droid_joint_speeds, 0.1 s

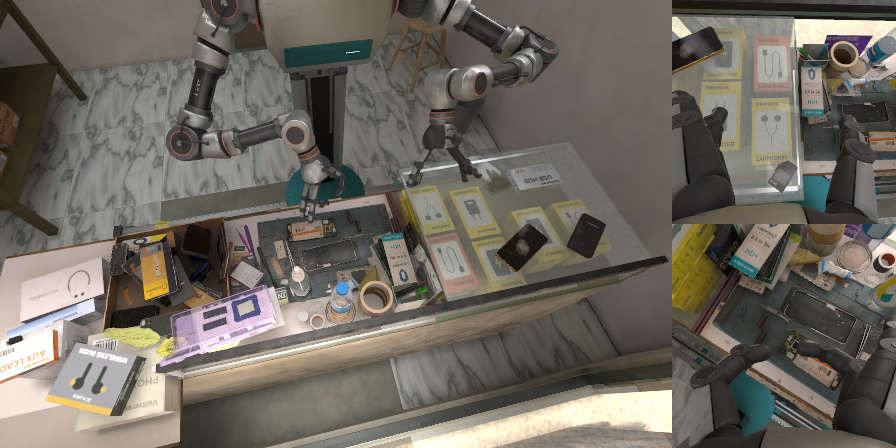R joints 38 34 -72 132 22 -83 139, 495 -58 162, 47 33 -82, 57 -82 0, 26, tips 0 -23 129, 23 103 129, 0 21 131, -23 103 129. L joints 66 54 -63 125 -133 84 -30, 554 222 275, 64 -5 -77, -8 -100 0, 126, tips 0 76 145, 23 -99 132, 0 -74 146, -23 -99 132. Torso joints 747. Base. Camera 1035 -167 1004, -48 11 -87, 19 98 1

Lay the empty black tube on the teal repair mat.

done
